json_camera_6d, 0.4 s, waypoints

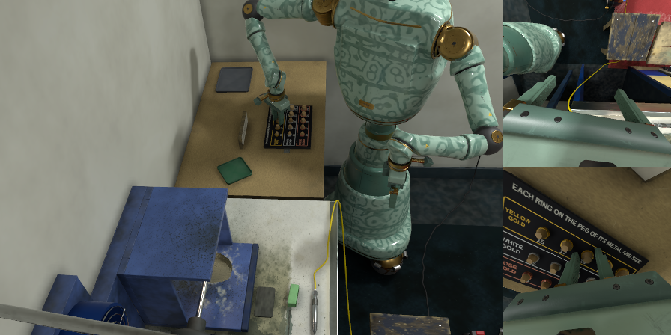R 112 -202 2025, 9 69 72, -60 -54 59, 29. L 465 75 1559, 10 69 72, -30 71 -63, 110. Base. Camera 1358, -10 -69 -72
{"right": {"position": [0.112, -0.202, 2.025], "rotation": [-0.792, 0.488, -0.366, -0.603, -0.538, 0.589], "gripper": 0.029}, "left": {"position": [0.465, 0.075, 1.559], "rotation": [0.947, 0.154, -0.282, -0.304, 0.711, -0.634], "gripper": 0.110}, "base": [0.000, 0.000, 0.000]}

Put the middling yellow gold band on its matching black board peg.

{"right": {"position": [0.113, -0.240, 1.998], "rotation": [-0.795, 0.486, -0.363, -0.600, -0.540, 0.591], "gripper": 0.072}, "left": {"position": [0.465, 0.075, 1.559], "rotation": [0.947, 0.154, -0.282, -0.304, 0.711, -0.634], "gripper": 0.110}, "base": [0.000, 0.000, 0.000]}
